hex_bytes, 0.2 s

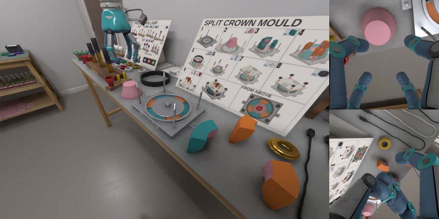R 365 -74 132, -1 100 0, -89 -1 -45, 0, tips 0 22 83, 28 0 123, 0 -4 106, -28 0 123. L -144 98 415, 0 100 0, 96 0 -26, 63, tips 0 42 123, 35 0 122, 0 -35 122, -35 0 122. Base. Head 11 38. Camera 252, 0 62 78, 100 0 0

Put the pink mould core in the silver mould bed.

A2875288E80A81D60CFFF8008008008008008008008008008008008008957F6A058058038116898008128038318008088007CF8087CF800808800800800800800
